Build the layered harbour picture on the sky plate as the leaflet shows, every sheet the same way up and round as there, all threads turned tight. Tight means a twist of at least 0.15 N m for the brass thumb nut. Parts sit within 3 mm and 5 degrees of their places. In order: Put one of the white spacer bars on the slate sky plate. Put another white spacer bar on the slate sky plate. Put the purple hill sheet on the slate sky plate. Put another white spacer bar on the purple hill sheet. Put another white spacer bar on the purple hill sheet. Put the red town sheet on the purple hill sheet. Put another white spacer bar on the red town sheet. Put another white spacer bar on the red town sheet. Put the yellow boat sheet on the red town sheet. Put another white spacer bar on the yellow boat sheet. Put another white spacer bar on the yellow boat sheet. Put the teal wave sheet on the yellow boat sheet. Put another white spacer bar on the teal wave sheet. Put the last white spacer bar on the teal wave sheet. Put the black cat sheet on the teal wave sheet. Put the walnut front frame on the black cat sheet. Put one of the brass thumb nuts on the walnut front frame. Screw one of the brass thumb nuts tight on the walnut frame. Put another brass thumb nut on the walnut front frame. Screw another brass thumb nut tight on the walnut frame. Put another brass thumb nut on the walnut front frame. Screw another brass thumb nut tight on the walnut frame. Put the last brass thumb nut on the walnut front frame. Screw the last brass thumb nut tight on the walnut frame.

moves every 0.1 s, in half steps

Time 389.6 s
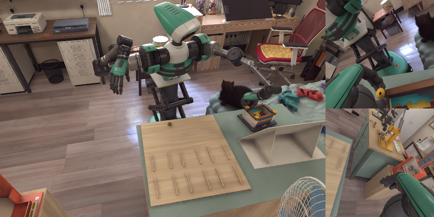C542 R448654471500600500474500403096t515488623i521606624m504606625r487607622l472604602e401661532 L630707489500600500563500422016t514469623i523438625m506436625r490457555l478458551e613649543

Lt500490498i500504499
hold
L500500500
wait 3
L498498498t500493498i499502499m500505498
L496496496500494500500t500498500i500501500m500501500
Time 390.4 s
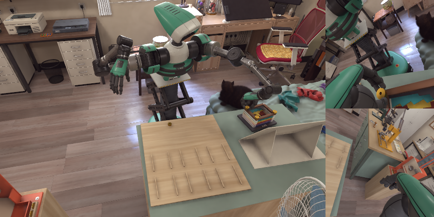C542 R448654471500600500474500403096t515488623i521606624m504606625r487607622l472604602e401661532 L630707489500600500564500423017t515469624i524438625m507436625r490457555l478458551e613649543

L496496496500466500500t500501500i500499500m500499500e521504515
L498496498500432500500t499502500i500499500m500499500e551502542
L500496502500404500500t499502500i500499500m500498500e582500576
L502496502498388500500t500502500i500498500m500497500e596498603
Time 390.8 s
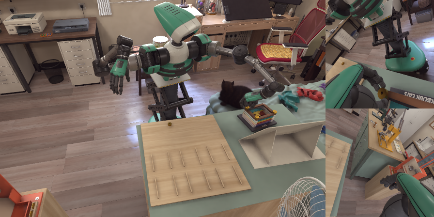C542 R448654471500600500474500403096t515488623i521606624m504606625r487607622l472604602e401662532 L630707489501600501594499465022t514472624i524436625m507434626r490457555l478458551e622649550

L502496502498382500500t500503500i500497500m500496500
L500496502496380502500
L498496502496380502500i500498500r500501501l500501501
L500498504496380502500t501501500i500498500r500501502
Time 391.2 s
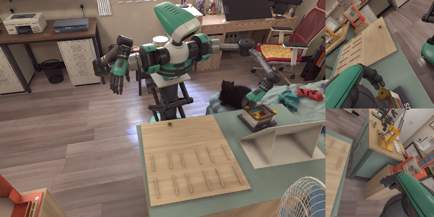C542 R448654471500600500474500403096t515488623i521606624m504606625r487607622l472604602e401661532 L630706489501600501588499548027t514474624i524433625m507431626r490458556l478459551e638648575

L500498504498388502500t501501500r500501505l501502505e527480602
Re502500500 L498500502498396500500i499499500r500501504l501501503
L498500502498406500500r500501506l501501506e502466558
L498506502498416500500r500501505
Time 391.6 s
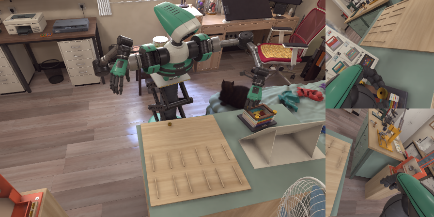C542 R448654471500600500474500403096t515488623i521606624m504606625r487607622l472604602e401662532 L630706489500600501534499594029t515475624i524431625m507431626r490459562l479460557e642643592

L500498500498422500500r500501505l500501504
L500500502500424500500r500500502l500500502e497484512
L498500500500424500500r500500501l500500501e502506500
L500502500500422498500e505522488
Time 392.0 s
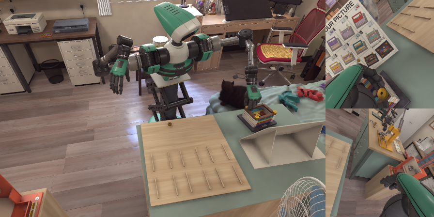C542 R448654471500600500474500403096t515488623i521606624m504606625r487607622l472604602e401662532 L629706489499600500480500598029t515475624i523431625m507431626r490460565l479461559e641639595

L500502500500412498500e502520470
L502500498500396500500
L500500498500384500500
L500498498500380498500
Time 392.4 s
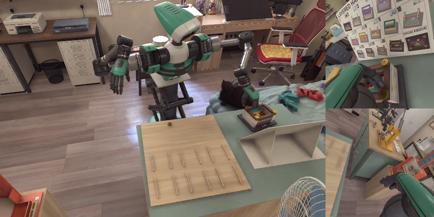C542 R448654471500600500474500403096t515488623i521606624m504606625r487607622l472604602e401661532 L630706489499600499419499559029t515475624i523431625m507431626r490460566l479461559e640640585

L498500500500380498500e456476397
L498500500502380498500
L500500500502380500500e442494396
L498502500502380500500
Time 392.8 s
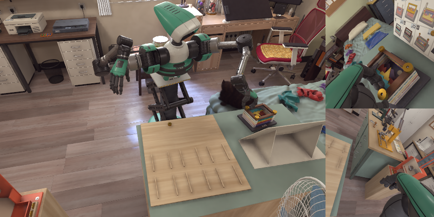C542 R448654471500600500474500403096t515488623i521606624m504606625r487607622l472604602e401661532 L630706489500600498403500477029t515475624i523431625m507431626r490460566l479461559e630637565

L498502500502382500500e446520418
L496506500502388502500
L498502500502414502500
L498500500502456502500
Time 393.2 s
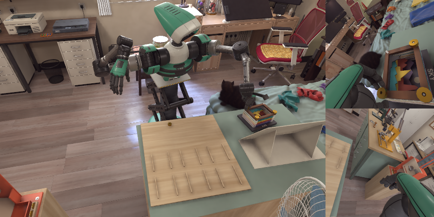C542 R448654471500600500474500403096t515488623i521606624m504606625r487607622l472604602e401662532 L630706488500600500440500420029t515475624i523431625m507431626r490460566l479461559e621642551

hold
L498500502500498500500
L500500502
L500500500
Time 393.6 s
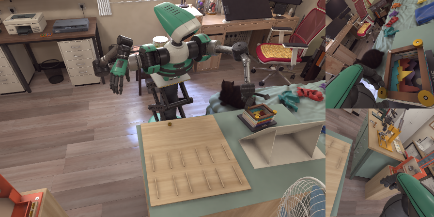C542 R448654471500600500474500403096t515488623i521606624m504606625r487607622l472604602e401662532 L629706489500600500442500419029t515475624i523431625m507431626r490460566l479461559e621643550

hold
Lt500498500i500502500m500503500
Lt500495500i500505500m500506500
hold
